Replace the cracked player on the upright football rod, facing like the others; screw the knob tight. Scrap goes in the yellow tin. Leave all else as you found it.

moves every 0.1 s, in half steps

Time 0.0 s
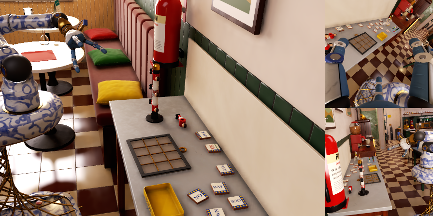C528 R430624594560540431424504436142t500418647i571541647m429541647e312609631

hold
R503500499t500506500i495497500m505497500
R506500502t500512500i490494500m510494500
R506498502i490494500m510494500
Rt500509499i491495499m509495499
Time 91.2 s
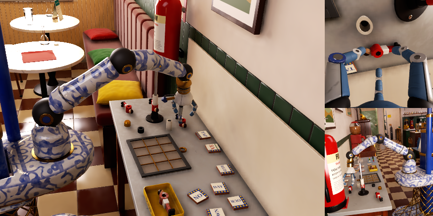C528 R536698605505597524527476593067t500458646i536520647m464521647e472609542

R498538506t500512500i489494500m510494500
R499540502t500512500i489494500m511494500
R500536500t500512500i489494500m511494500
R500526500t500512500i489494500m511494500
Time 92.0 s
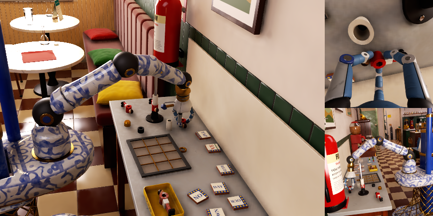C528 R536707605505597523527476593029t500478645i518509645m479513646e475613544

Rt500506498i491496496m511493495
Rt500503499i496499498m508495496
Ri498501499
hold
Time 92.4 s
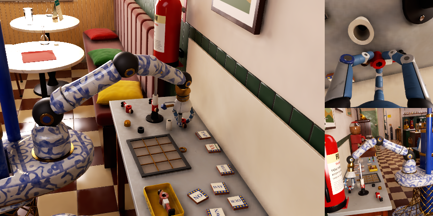C528 R536707605505597523527476593027t500478645i516507644m479513646e475613544

Rm508494497
hold
R498496499
R498476499
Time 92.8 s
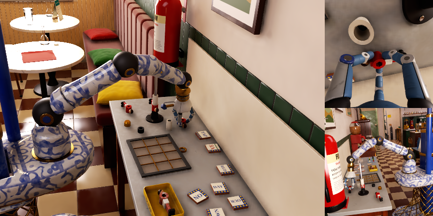C528 R536706605505597523527476593027t500478645i517507644m479513646e475613544

R500454500
R498434503501500496500
R495420507503500492500t500504499i495501499m508493496
R486406517504500483500t500505498i494500498m509492495
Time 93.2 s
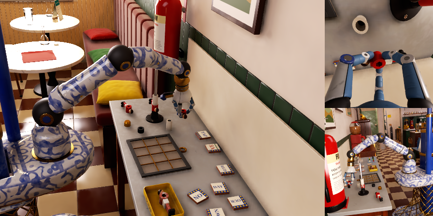C528 R535692606509596525526474593027t500478645i516507644m479513646e471606543

R479398527506502477500t500506498i493500498m511491495
R473396535507502473500i493499497m512491494
R473394535508502471500
R473394535507500473500i494500498
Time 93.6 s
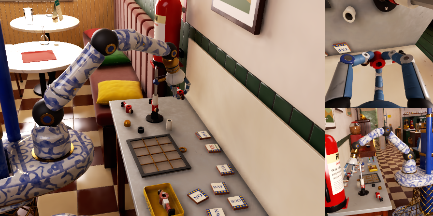C528 R531670613528591529521464591026t500479645i515507643m479512646e457592542

R474396533506500477500t500506497
R473396535504500483500
R468398532502500490500
R451408522500498500500
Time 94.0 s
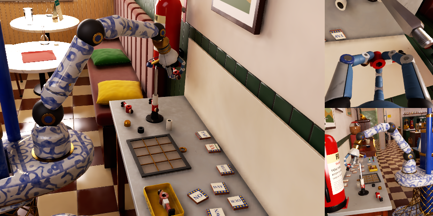C528 R524649620538587531517460590026t500479644i516507644m479512646e445584543

R434420510499498512500
R428436501495496525500
R432450499492494533500
R442464496491494538500
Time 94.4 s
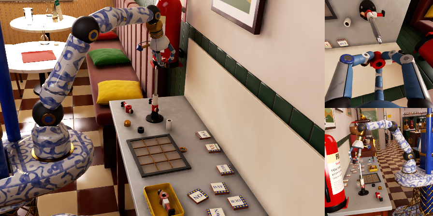C528 R510636620521593528521467592026t500479644i516507644m479512646e441582543

R449470496492494536500
R462478495492494529500
R473486496495496521500
R485492497496498512500
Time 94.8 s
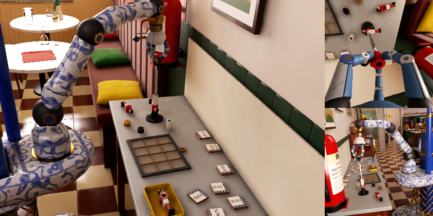C528 R502632619504597525524475594026t500479644i516507644m479512646e445585545

hold
hold
R500500500
hold
hold
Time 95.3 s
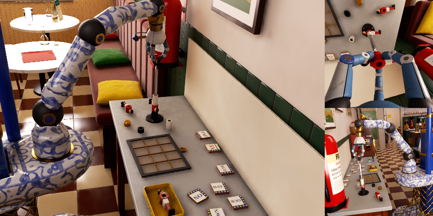C528 R502632619503597524524476594026t500479644i516507644m479512646e445585546

R502514501502498501500
R502528501503496502500
R502536501
R500534500
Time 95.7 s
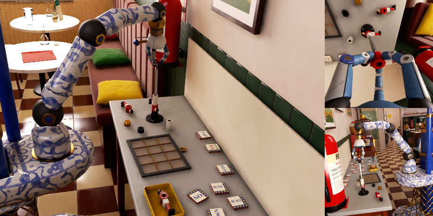C528 R502638620501597525522475594026t500479644i516507644m479512646e446585545

R500530500
R500526500
R498534499
R498544499504500498500
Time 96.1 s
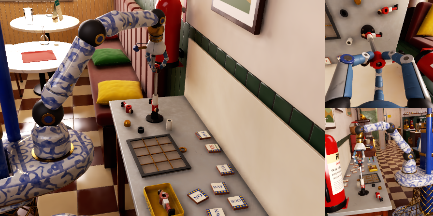C528 R502645620501597525522475594026t500479644i515507644m479512646e446585544

R499552497515500493500
R498554496526502491500e479478456
R499558494532502488500
R499562494534502487500
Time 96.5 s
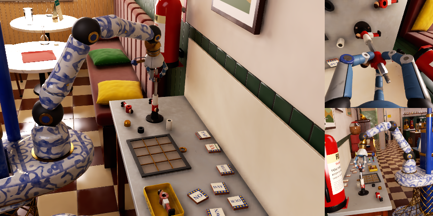C528 R501656619508590542520457588026t500480643i515507643m478513646e442581537

R499562494527502489500t500503499i496501499m510491495
R499562497516502494500t500502500i498502500m509491495
R501564498
R503560499504500498500i497501499m511489494
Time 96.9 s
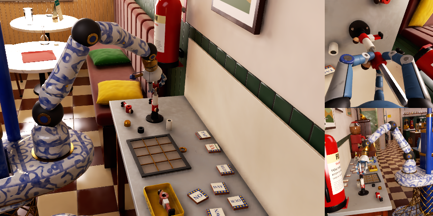C528 R501669619511585551519448583027t500480643i515508644m477515647e443581533

R502548501t500503500i496499499m512488494
R502532501i495499498m514487492
R502516501
Rm513488493
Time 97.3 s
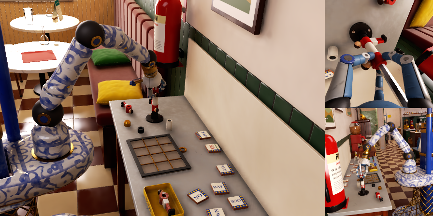C528 R501675619512585552519447583026t500481643i515508644m478515647e446583533

R502504501
hold
Ri497500499m510490495
Rt500501500i499500500m503497499
R502504501500502500500t500499500i501500500m499500500
Rt500498500i501500500m499500500
R503502502500500500500t500497501i502501500m499500500
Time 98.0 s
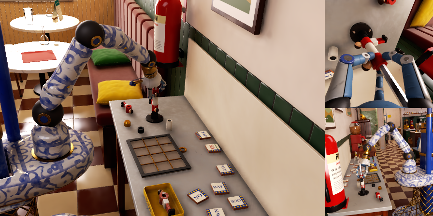C528 R501675619512585551519447583029t500480643i515508644m476517647e446583533

Rt500497500i503502500m498500499
R502496501t500493501i507505501m495501499
R502478501t500483502i514508502m490504499
R500458500t500477502i516510502m490504500
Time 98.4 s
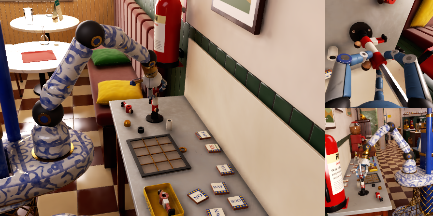C528 R501674619512585552519447583042t500472644i522512645m472517646e446583533

R498444496t500486502i513508502
R496440488t500495501i508505501
R490456459
R486480432i502501500
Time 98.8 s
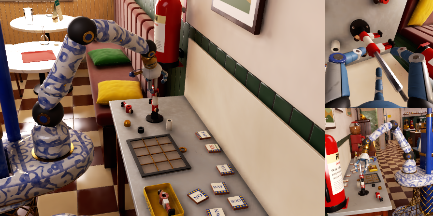C528 R500663615512585551519447583066t500458646i534520647m465520647e438579531

R489500422495508497500
R494512428490516493500
R501518442485524490500
R509522455484528489500
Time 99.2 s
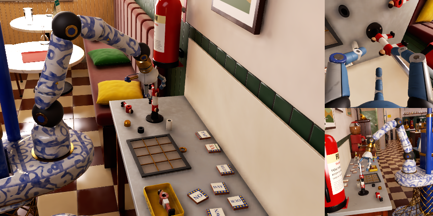C528 R499665600521587545525451583066t500459646i535521647m465520647e427575529

R513526460484530489500
R514528459485532490500
R516530455490534493500
R521534456493536495500
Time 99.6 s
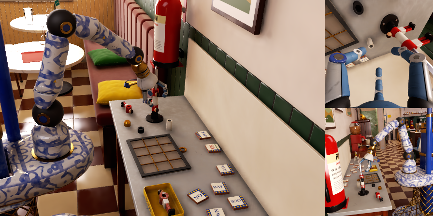C528 R503670591536588530541456580066t500459646i535521647m465520647e424574531

R528540473500536500500
R535546495505534506500
R541548511509534511500
R544550521511532512500
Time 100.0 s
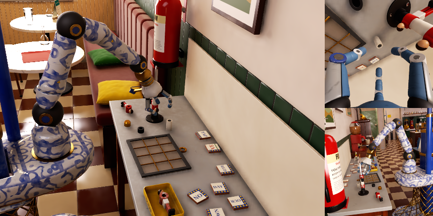C528 R510680589539589523561456566066t500459646i535521647m465521647e432577534

R542548524509532511500
R538544522506530512500
R529534518506522509500
R521522512505514506500
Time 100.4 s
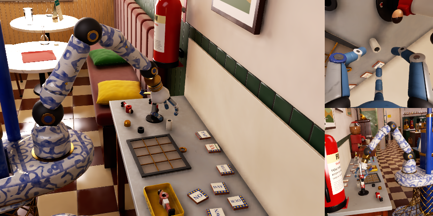C528 R518689593536591520576459550066t500459646i535521647m465521647e444583541

R511510505503508502500
R503504502
hold
hold
hold
